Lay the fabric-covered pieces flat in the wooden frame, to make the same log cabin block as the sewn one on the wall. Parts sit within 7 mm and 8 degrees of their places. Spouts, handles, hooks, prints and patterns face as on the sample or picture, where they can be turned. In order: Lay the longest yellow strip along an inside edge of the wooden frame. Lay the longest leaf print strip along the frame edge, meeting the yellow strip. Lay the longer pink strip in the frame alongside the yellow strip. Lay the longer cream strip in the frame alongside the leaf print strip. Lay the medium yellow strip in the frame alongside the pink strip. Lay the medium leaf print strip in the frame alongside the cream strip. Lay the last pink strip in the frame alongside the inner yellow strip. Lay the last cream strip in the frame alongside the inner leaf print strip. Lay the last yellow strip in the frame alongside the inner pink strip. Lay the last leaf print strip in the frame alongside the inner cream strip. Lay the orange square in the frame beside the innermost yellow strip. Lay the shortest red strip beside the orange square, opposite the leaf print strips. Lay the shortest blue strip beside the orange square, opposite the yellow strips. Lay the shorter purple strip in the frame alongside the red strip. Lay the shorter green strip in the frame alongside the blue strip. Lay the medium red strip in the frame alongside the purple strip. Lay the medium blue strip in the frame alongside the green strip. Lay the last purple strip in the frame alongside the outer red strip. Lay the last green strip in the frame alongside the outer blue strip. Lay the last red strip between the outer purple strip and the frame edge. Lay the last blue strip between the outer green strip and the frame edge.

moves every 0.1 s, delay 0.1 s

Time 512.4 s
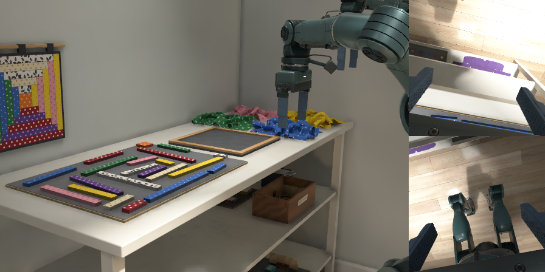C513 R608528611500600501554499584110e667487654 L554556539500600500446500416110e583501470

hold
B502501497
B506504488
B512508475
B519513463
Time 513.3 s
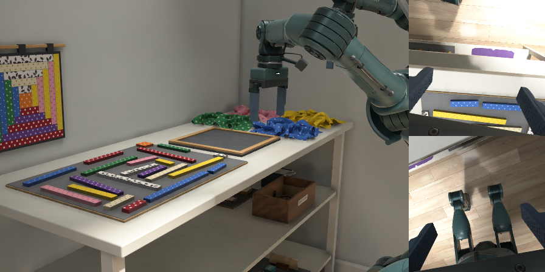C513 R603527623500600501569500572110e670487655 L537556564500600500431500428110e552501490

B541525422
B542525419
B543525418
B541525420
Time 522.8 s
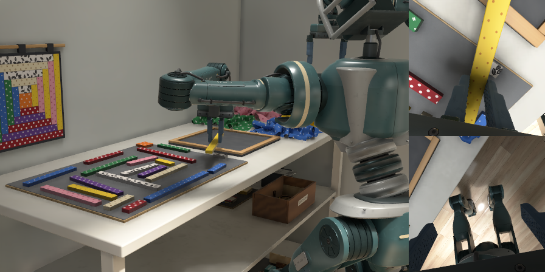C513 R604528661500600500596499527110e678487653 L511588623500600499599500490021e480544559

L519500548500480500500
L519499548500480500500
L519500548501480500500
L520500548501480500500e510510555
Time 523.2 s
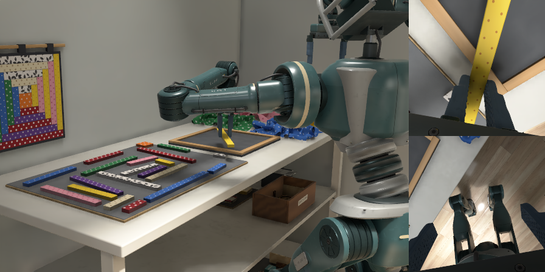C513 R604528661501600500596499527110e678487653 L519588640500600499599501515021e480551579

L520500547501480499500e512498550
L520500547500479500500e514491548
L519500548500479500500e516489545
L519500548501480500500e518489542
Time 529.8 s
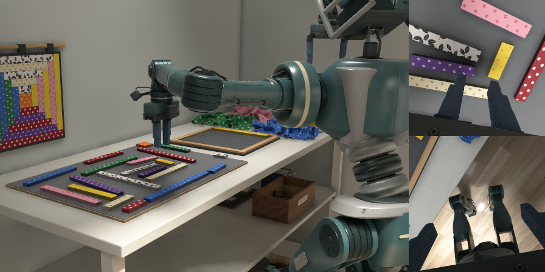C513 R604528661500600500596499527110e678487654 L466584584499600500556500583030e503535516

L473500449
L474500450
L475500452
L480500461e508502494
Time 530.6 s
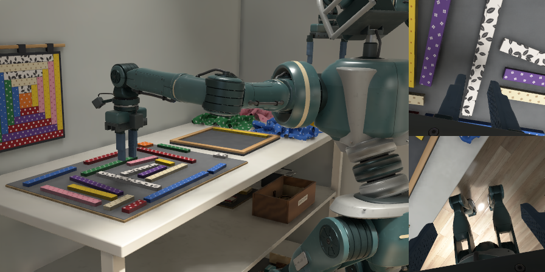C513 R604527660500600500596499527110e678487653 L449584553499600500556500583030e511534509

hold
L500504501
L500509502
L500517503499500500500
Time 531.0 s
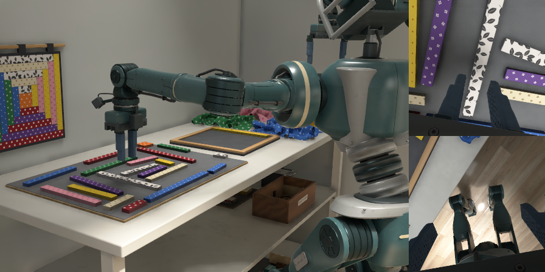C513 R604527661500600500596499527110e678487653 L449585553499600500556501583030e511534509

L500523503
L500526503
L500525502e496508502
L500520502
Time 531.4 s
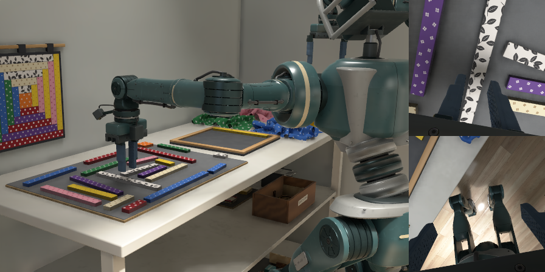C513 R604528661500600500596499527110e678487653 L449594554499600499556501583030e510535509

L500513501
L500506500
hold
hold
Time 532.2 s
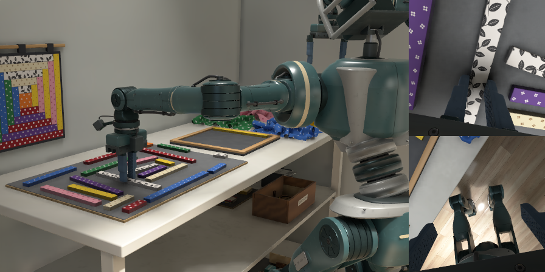C513 R604528661500600500596499527110e678487654 L449600554500600499556501583021e509537510

hold
L500500500500500500495
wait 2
L500492500
L501483502499499500500
L505475513500495500500
L510474528500490500500e493495506
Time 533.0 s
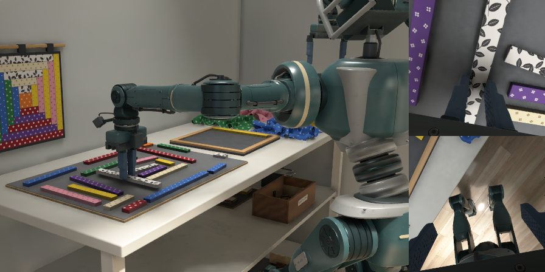C513 R604528660500600500596499527110e678487654 L450596555500600498556501583021e509536510

L515481542500487500500e487500510
L518491551500485500500
L519498556500483500500
L520500556500483499500
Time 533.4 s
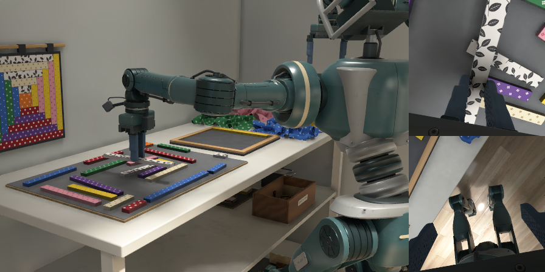C513 R604527660500600500596499527110e678486653 L457588573499600498538502592021e503535516

L520500556501483499500e475504525
L519500555501483500500e474507529
L519500556501483500500
L519500556500483500500
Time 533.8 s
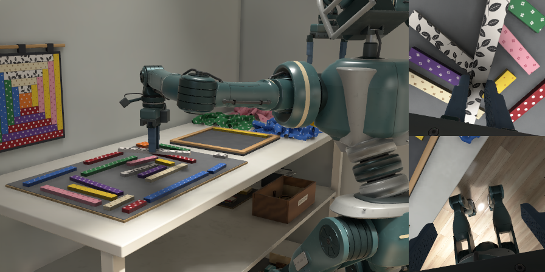C513 R604528660501600500596499527110e678487653 L466588596500600499515501599021e492537528

L519500555500483500500
L519500555501483500500
L519500555501483499500
L519500556501483499500
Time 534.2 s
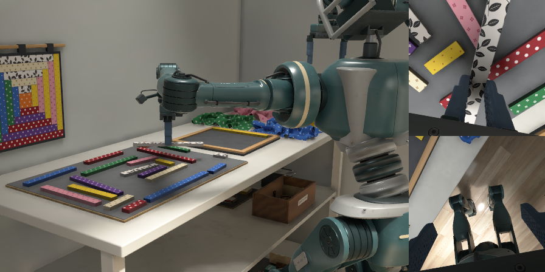C513 R604528661500600500596499527110e678487653 L474589619500600499491501600021e483540547

L519500556500483500500
L519500556500483500500
L520500556500483500500
L519500556501483500500e498504556
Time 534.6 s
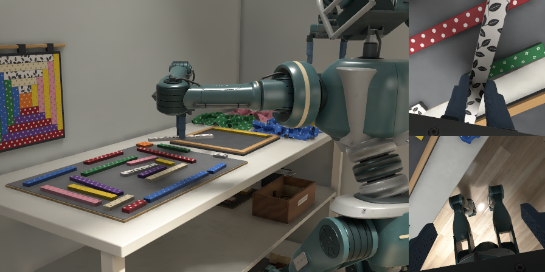C513 R604528661500600500596499527110e678487653 L483589642501600499467501594021e479545571

L519500555501484501500e503501554
L518499555501484501500e507502554
L519500555500483500500e512504556
L519500556500483500500
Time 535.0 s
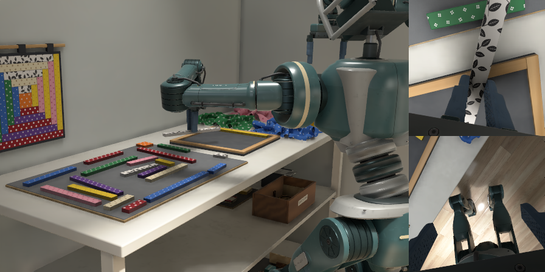C513 R604527660500600500596499527110e678487653 L491588662500600499449500586021e481546588

L520500556500483500500
L519501556501484500500
L518500555501484500500
L517500552501484500500
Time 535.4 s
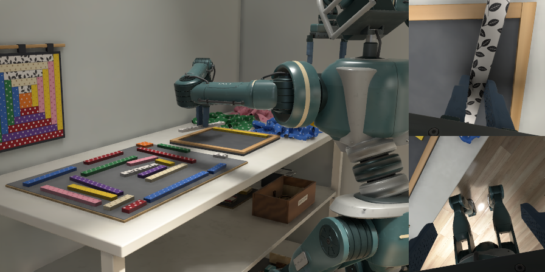C513 R604528661500600500596499527110e678486654 L500589685500600499429501571021e491546611

L515500543500487500500
L510500532500491501500
L505500517501495501500
L501500506
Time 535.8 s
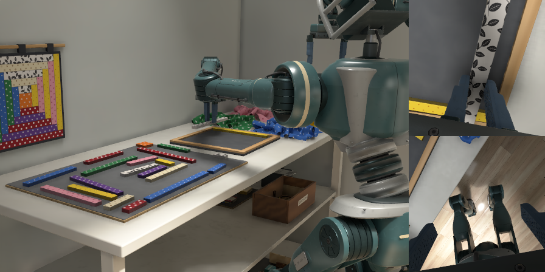C513 R604528661500600500596499527110e678486653 L508589703500600499417500556021e506544629

hold
hold
L496502497
L492504495
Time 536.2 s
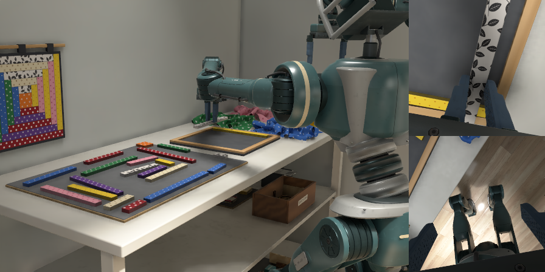C513 R604528661500600500596499527110e678486654 L507589704499600500416500555021e506544629

L485508491
L480511488
L477513487500499500500
L478512488
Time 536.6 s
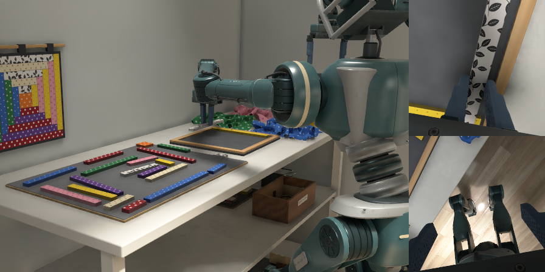C513 R604528661500600500596499527110e678487654 L502592701499600500417500555021e503546626

L484510491
L491508495
L497509498
L499510500
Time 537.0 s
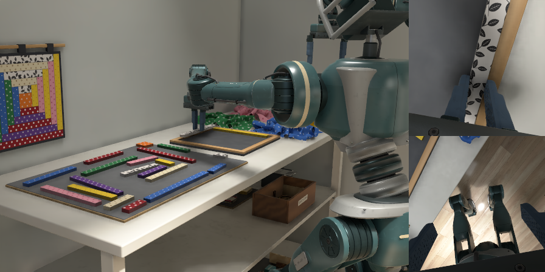C513 R604528660500600500596499527110e678487654 L495596697500600500416500554021e499548622

L499509502
L500505503
L500502503
L500500502
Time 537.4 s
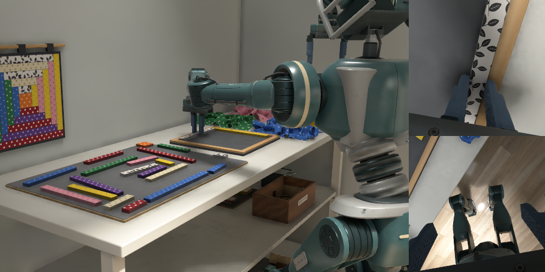C513 R604528661500600500596499527110e678486654 L495599698499600500416500554021e500549623

L499500501501500500500
L500500501501500500510
L500500501500500500505
L500500500
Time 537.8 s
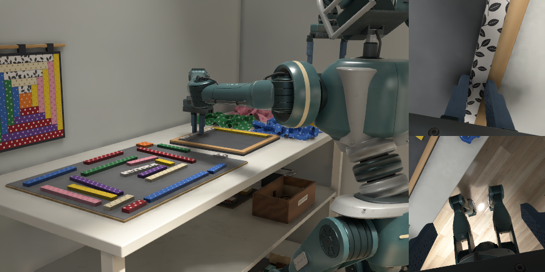C513 R604527660500600500596499527110e678486654 L495599698499600500416499554025e500549623

hold
hold
hold
L500492500500500500504
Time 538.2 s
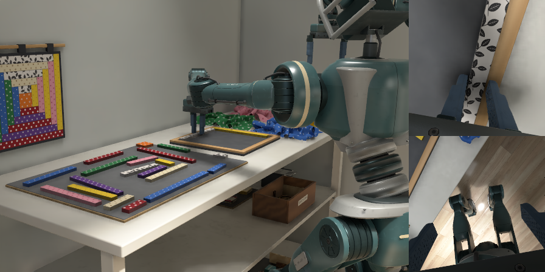C513 R604528660500600500596499527110e678486654 L495599698499600500416500554026e500549623

L499483499500501500500
L496471491501504500500
L492466480500508500500
L486472465500511500500
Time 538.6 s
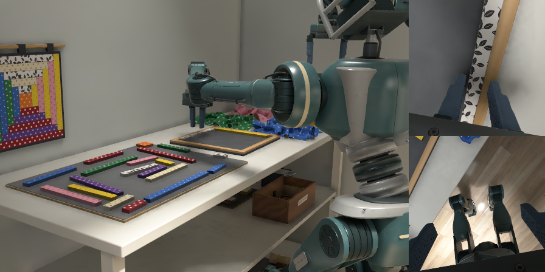C513 R604528661500600500596499527110e678486654 L493591696499600500418499557030e499546622

L482484454500513500500
L478495446500513500500
L478499445500514500500
L479500446499514500500
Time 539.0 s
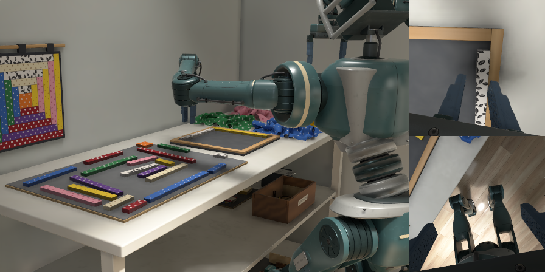C513 R604528661500600500596499527110e678487654 L485585677499600501429499571030e488545606

L479500446499514500500
L478501446499513500500
L478500446500513500500
L479500447500514500500
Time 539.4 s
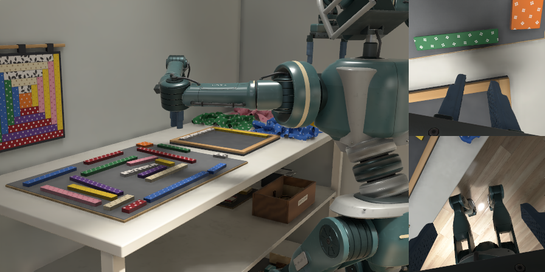C513 R604528661500600500596500527110e678487654 L475585655499600500445499583030e480545584

L479500447500514500500
L478501446499513500500
L478500446499513500500
L478500447499514500500
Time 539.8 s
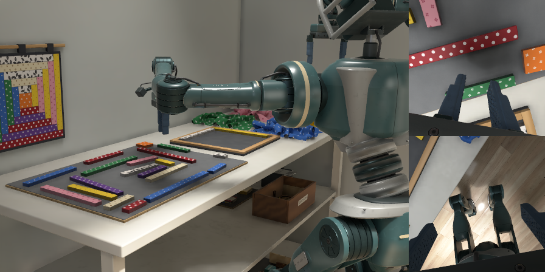C513 R604528661500600500596500527110e678487654 L465585633500600500462500592030e480543562

L479500447500514500500
L479500447500514500500
L479500446499514500500e515496463
L478500447499513500500
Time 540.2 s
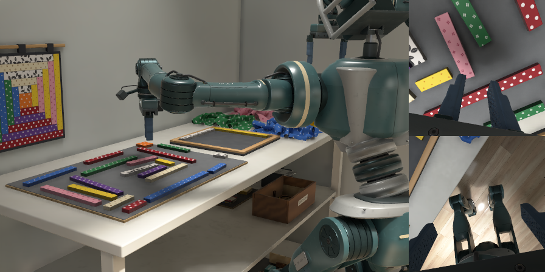C513 R604527660500600500596499527110e678487654 L456585611500600500481500598030e484539544

L478500447500513500500
L478500446500514501500
L478500447500514501500
L478500447499514500500e514498481
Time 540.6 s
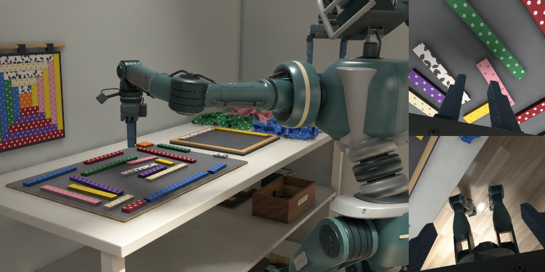C513 R604528660500600500596499527110e678487654 L446585589500600500501500600030e491537531

L478500447499514500500e512501484
L478500447499514501500
L478499447500514501500
L478500446500514500500
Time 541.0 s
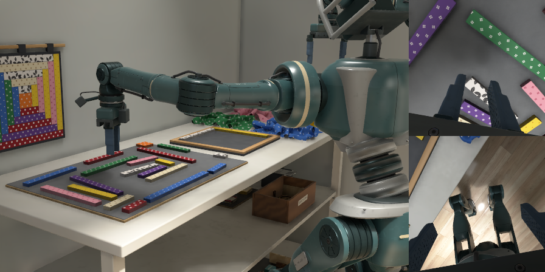C513 R604527660500600500596499527110e678486653 L436585568500600500520500598030e496537523

L478500446499514500500
L478500446499514501500
L478500447500514501500e496503503
L478500448500513501500
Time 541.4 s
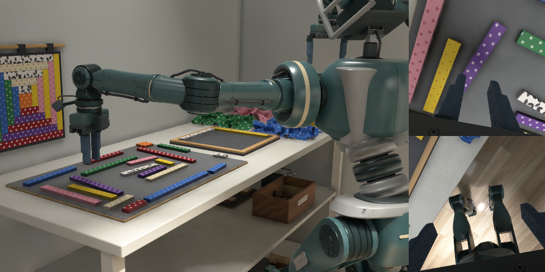C513 R604528661500600500596499527110e678486654 L426585545500600500539500592030e498536521

L478501452499513501500
L482500460499511501500
L487500471499508501500
L493500484
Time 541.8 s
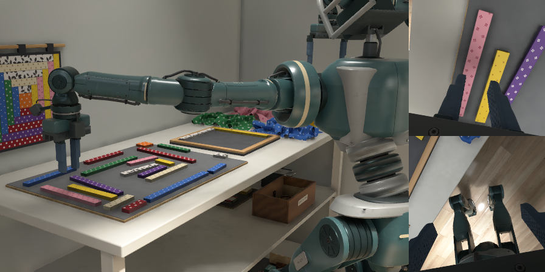C513 R604528661500600500596499527110e678486654 L418585527500600500553500585030e494536526

L497500495499502500500
hold
hold
L501504501
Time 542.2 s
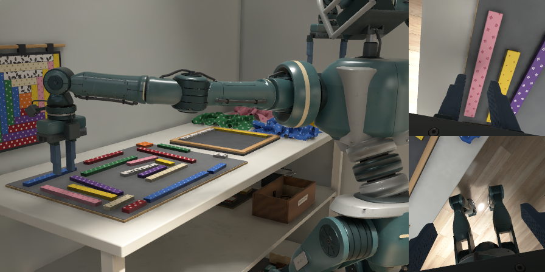C513 R604528661500600500596499527110e678486654 L417585524500600499556501583030e492536529

L502509501
L503517501
L504523502499500500500
L505526502
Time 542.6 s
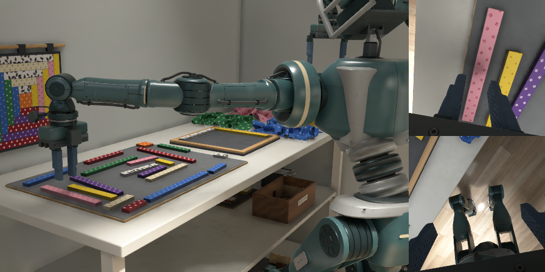C513 R604528661500600500596499527110e678486654 L418590525500600499556501583030e493537527

L505524502499500499500
L503519501
L501512501
L500506500
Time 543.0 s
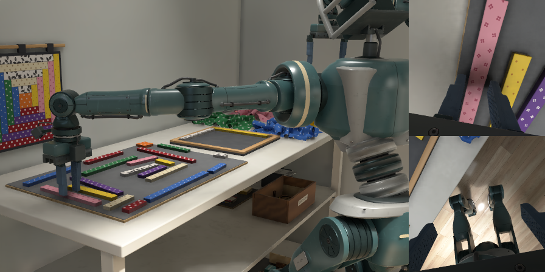C513 R604528661500600500596499527110e678486654 L419599525500600497556502583030e494540525

hold
L500500500
L500499501500500500487
hold
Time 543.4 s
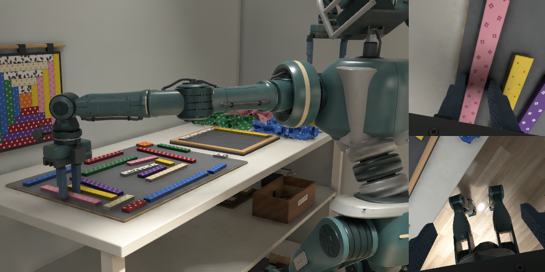C513 R604528661500600500596499527110e678486654 L419600525500600497556502583030e494541525

hold
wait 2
L500500499500500500494
hold
L500500500
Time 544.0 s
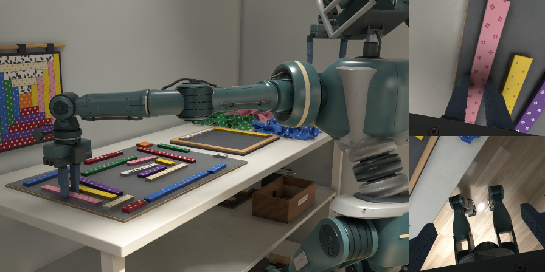C513 R604528661500600500596499527110e678486654 L419600525500600497556502583021e494541525

hold
L500499500
L500492500e502501499
L501483502
L508475511
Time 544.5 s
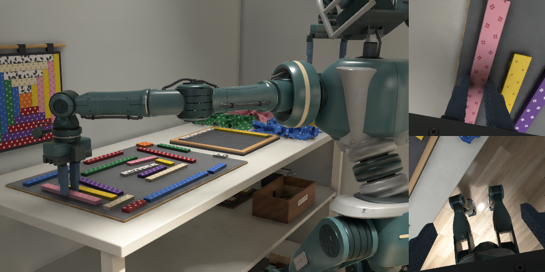C513 R604528661501600500596499527110e678486654 L419596526500600497556502583021e495540524

L516473523
L525479535
L530489544e517497483
L533497548e514502486
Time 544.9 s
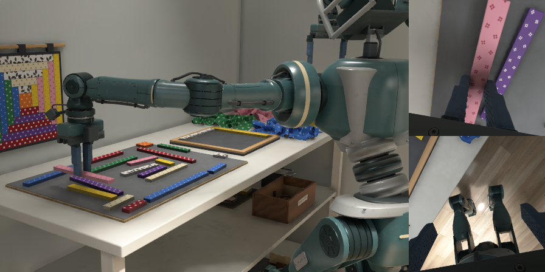C513 R604528661501600500596499527110e678486654 L427588536500600497556503583021e499537519

L533500549
L534501549
L534501549
L534500549e500501500
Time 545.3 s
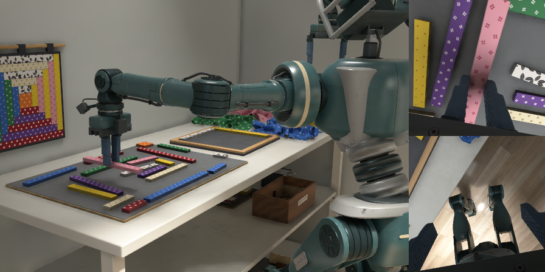C513 R604528661501600500596499527110e678486654 L443588558499600497556503583021e504536514

L533501548e496505503
L533501549
L533501549501500499500
L533500549
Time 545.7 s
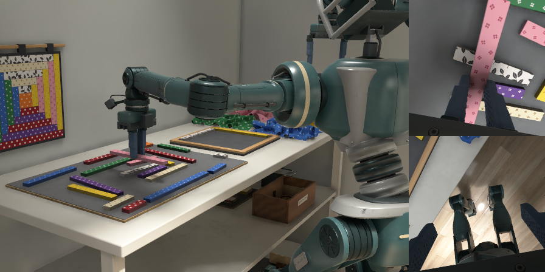C513 R604527660501600500596499527110e678486653 L457588577499600497556502583021e501537517

L533500548
L533500548e481505520
L532500548
L532500548
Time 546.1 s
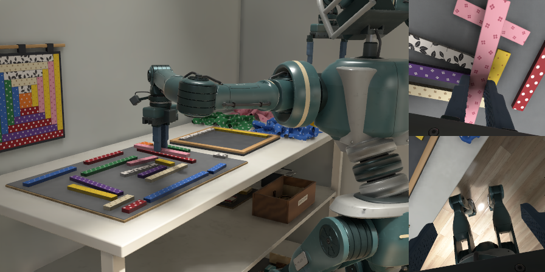C513 R604527660500600500596499527110e678486654 L470588594499600498556502583021e496538523

L533501548
L533500548501499500500
L532500548
L532500548
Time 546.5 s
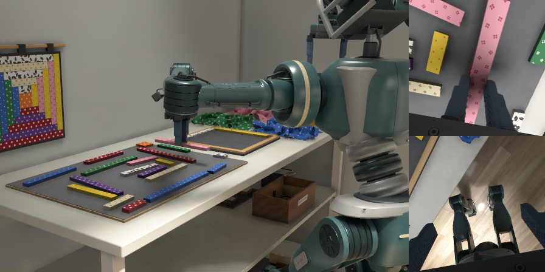C513 R604528661500600500596499527110e678486654 L486588617499600499555502584021e485540542

L532500548
L533500548
L533500548
L532500548
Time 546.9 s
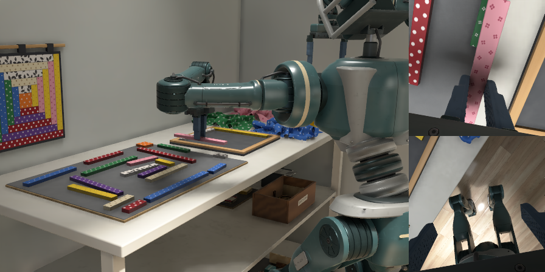C513 R604528661501600500596499527110e678486654 L499588634499600499555502584021e480542559

L532500548501500499500
L532500548e503504556
L532499548e508501557
L532499548e512499556
